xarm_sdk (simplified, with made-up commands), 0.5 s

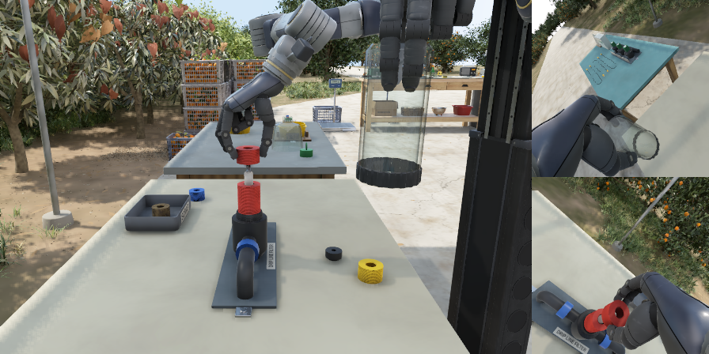R 516 4 212, -1 0 -100, 97 -26 -1, 34, tips 14 20 124, 23 69 125, 6 69 125, -10 43 56, -22 42 51. L 481 380 356, 0 0 -100, -55 -84 0, 50, tips 17 -13 124, 24 -78 126, 7 -77 126, -10 -43 56, -22 -41 51. Base. Camera 717 706 369, -31 -91 -27, -95 32 -1
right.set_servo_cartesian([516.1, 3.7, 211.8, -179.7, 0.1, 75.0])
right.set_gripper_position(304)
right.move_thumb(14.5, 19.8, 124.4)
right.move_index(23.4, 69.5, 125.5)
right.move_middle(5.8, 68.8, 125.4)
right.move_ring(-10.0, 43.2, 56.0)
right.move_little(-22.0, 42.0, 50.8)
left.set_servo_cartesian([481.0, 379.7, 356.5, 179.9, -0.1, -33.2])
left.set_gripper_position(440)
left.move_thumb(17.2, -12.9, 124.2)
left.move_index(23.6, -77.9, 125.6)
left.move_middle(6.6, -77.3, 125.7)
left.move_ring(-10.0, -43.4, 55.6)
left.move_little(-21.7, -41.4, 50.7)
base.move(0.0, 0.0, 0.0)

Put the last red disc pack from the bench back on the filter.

right.set_servo_cartesian([516.3, 3.9, 176.5, -179.7, 0.0, 75.0])
right.set_gripper_position(176)
right.move_thumb(14.4, 24.8, 123.4)
right.move_index(23.4, 67.5, 124.5)
right.move_middle(5.8, 66.8, 124.4)
right.move_ring(-10.1, 43.0, 55.9)
right.move_little(-21.6, 42.0, 50.7)
left.set_servo_cartesian([481.0, 379.8, 356.6, 179.9, -0.1, -33.2])
left.set_gripper_position(306)
left.move_thumb(19.2, -63.9, 105.2)
left.move_index(20.9, -50.3, 118.5)
left.move_middle(5.9, -52.4, 116.7)
left.move_ring(-10.3, -42.8, 55.6)
left.move_little(-21.3, -41.4, 50.7)
base.move(0.0, 0.1, 0.0)
